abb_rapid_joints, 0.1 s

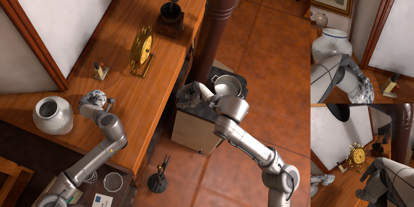R joints 106 11 -38 73 80 -72 80, 571 316 1563, -37 65 -67, 90 42 -9, 13, tips 15 30 134, 17 71 135, 7 47 80, -11 44 71. L joints 59 122 -51 126 57 -86 156, 491 666 1456, 72 26 -64, 34 -94 0, 3, tips 17 -38 133, 17 -66 135, 7 -49 67, -11 -47 60. Torso joints 872. Camera 129 243 2596, 35 14 -93, 38 -93 1
T_ROB_R: MoveAbsJ [106.4,11.2,-38.0,72.6,80.3,-72.1,80.4], vmax, fine, tool0;
T_ROB_R: g_MoveTo 12.5;
T_ROB_R: Set_thumb [15.2,30.1,134.1];
T_ROB_R: Set_index [16.6,70.6,135.5];
T_ROB_R: Set_middle [6.6,47.0,79.8];
T_ROB_R: Set_ring [-10.7,43.9,71.0];
T_ROB_L: MoveAbsJ [58.5,122.3,-51.2,125.8,57.3,-85.6,156.4], vmax, fine, tool0;
T_ROB_L: g_MoveTo 3.3;
T_ROB_L: Set_thumb [16.5,-37.8,133.3];
T_ROB_L: Set_index [17.1,-65.6,135.0];
T_ROB_L: Set_middle [7.2,-48.9,67.2];
T_ROB_L: Set_ring [-10.8,-46.7,59.9];
Set_torso [871.9];

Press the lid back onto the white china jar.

T_ROB_R: MoveAbsJ [106.4,11.2,-38.0,72.5,80.4,-72.1,80.3], vmax, fine, tool0;
T_ROB_R: g_MoveTo 12.7;
T_ROB_R: Set_thumb [15.3,29.7,134.1];
T_ROB_R: Set_index [16.5,70.5,135.4];
T_ROB_R: Set_middle [6.9,47.4,79.5];
T_ROB_R: Set_ring [-10.7,44.0,70.3];
T_ROB_L: MoveAbsJ [61.0,120.3,-44.4,120.9,61.1,-91.1,148.6], vmax, fine, tool0;
T_ROB_L: g_MoveTo 0.0;
T_ROB_L: Set_thumb [21.4,-77.1,113.2];
T_ROB_L: Set_index [24.7,-26.3,113.0];
T_ROB_L: Set_middle [7.2,-48.9,67.4];
T_ROB_L: Set_ring [-10.8,-47.3,59.1];
